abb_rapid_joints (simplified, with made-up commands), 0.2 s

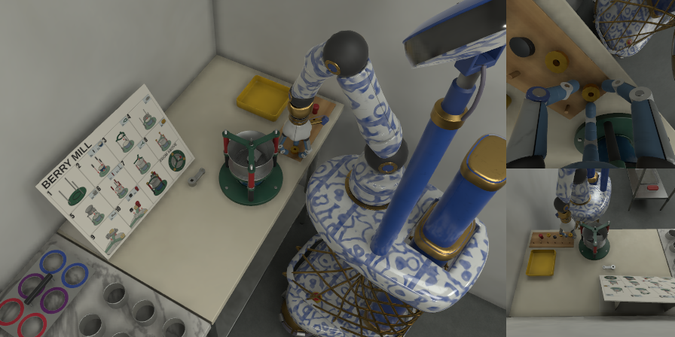R joints -37 23 -40 142 37 25 -153, 345 -1 24, 0 0 -100, -45 89 0, 40, tips 0 -28 147, 24 14 147, -24 14 147. Torso joints 556. Base. Camera -158 788 1222, 38 -44 -82, -75 -66 1
MoveAbsJ [-36.6,22.7,-40.3,141.9,36.9,24.9,-152.7], v10, fine, tool0;
g_MoveTo 40.0;
Set_thumb [0.0,-28.1,146.8];
Set_index [24.2,14.0,146.8];
Set_middle [-24.1,14.2,146.9];
Set_torso [556.3];
Set_base [0.0,0.0,0.0];

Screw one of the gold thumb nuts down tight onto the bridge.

MoveAbsJ [-36.2,22.7,-40.0,142.0,37.1,24.7,-153.0], v10, fine, tool0;
g_MoveTo 40.2;
Set_thumb [0.0,-27.7,146.8];
Set_index [24.4,14.2,146.9];
Set_middle [-24.3,14.4,147.0];
